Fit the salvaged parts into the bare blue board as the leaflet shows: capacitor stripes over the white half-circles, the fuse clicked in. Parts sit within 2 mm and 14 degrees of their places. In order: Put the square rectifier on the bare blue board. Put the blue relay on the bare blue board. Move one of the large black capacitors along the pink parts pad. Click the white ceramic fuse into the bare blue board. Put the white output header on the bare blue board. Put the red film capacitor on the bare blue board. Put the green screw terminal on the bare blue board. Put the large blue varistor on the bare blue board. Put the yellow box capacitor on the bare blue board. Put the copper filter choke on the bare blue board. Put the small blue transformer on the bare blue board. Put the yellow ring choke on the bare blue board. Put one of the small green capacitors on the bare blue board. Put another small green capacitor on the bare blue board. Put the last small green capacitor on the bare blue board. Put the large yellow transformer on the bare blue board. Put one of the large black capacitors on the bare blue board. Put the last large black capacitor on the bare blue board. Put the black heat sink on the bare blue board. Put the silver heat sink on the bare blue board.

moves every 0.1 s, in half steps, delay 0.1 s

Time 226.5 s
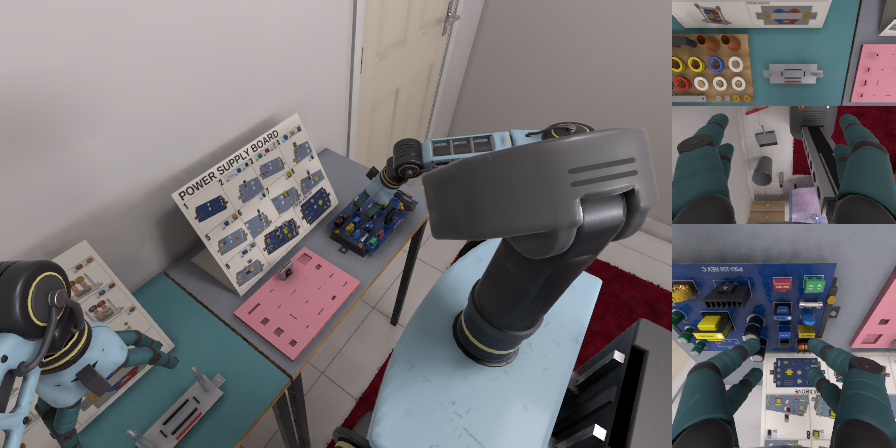C547 R522674428468591526440501420048t519468631i519532631m481533631r481468631e615608401 L433623291500600500561500579112t519566631i519434631m481434631r481566631e444593219

R391500425
R391500425e392558541
R391500425
R391500425
R391500425
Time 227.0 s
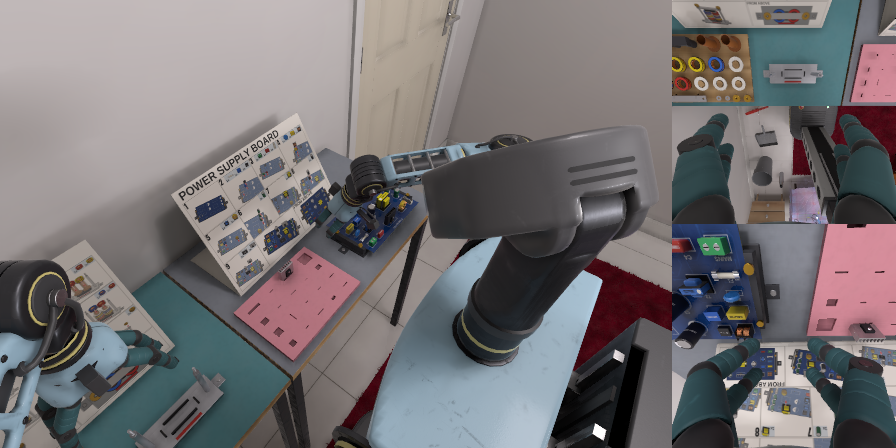C547 R498674413467591526440501420048t519468631i519532631m481533631r481468631e595621410 L433623291500600500561500579112t519566631i519434631m481434631r481566631e444593219

R394500425
R396502428500500503500e377530497
R405506433
R419516442
R436528454
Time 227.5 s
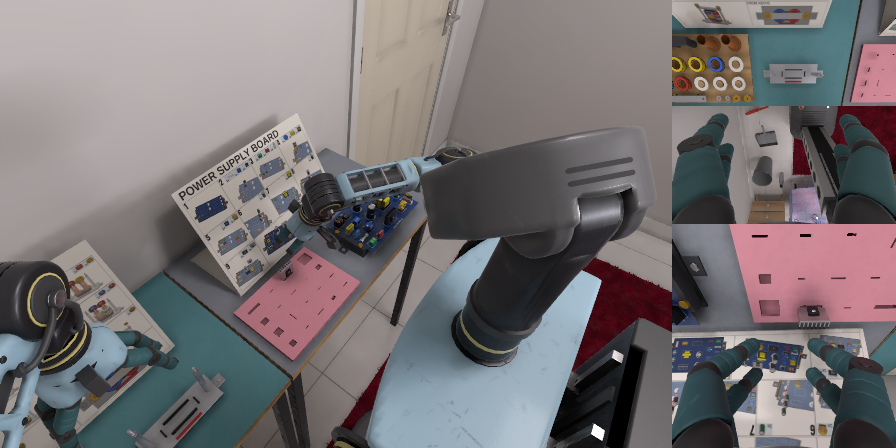C547 R476674398467591526440500420048t519468631i519532631m481533631r481468631e568630411 L433623291500600500561500579112t519566631i519434631m481434631r481566631e444593219

R455536468
R476538481
R490532493
hold
R501510499
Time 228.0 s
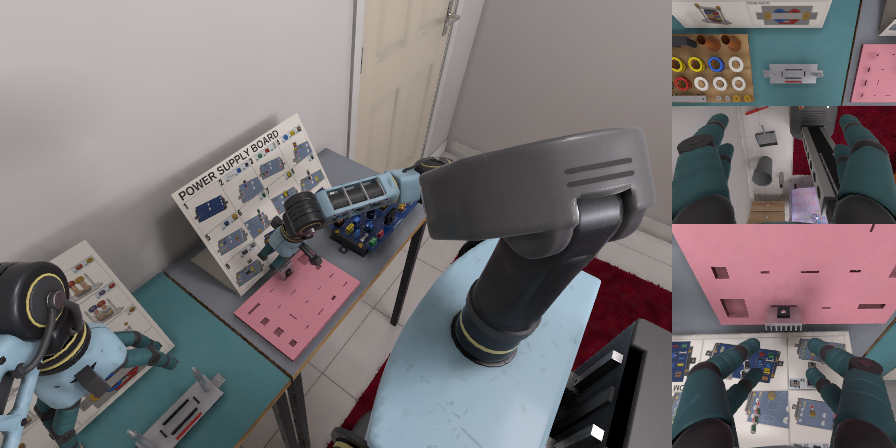C547 R468681393467591526440500420048t519468631i519532631m481533631r481468631e558634408 L433623291500600500561500579112t519566631i519434631m481434631r481566631e444593219

hold
hold
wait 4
R503500503
hold
hold
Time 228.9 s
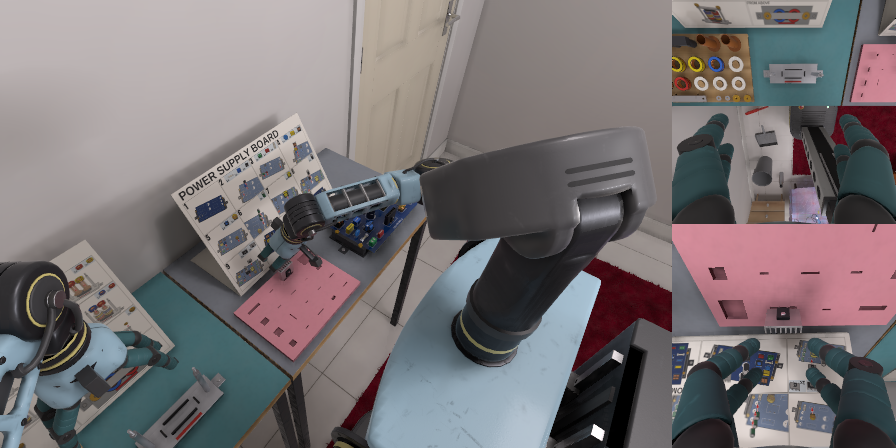C547 R468681393466591526440500420048t519468631i519532631m481533631r481468631e558635408 L433623291500600500561500579112t519566631i519434631m481434631r481566631e444593219

hold
hold
R501516499
R503530497
R504538499
R503534500
